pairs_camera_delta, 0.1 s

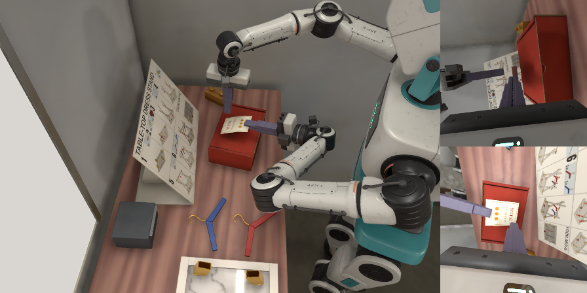R 26 -128 1252, 0 63 78, -96 -21 17, 0. L 96 -74 1243, -86 -20 46, 23 66 72, 0. Base. Camera 1066, 0 -63 -78

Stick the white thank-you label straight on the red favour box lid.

R: position x=+0 y=+0 z=+0 grip=+1 | L: position x=+10 y=-15 z=+16 rotation rx=+0.0 ry=+0.6 rz=+0.5 | base forward=+0 left=+0 turn_left=+0.0
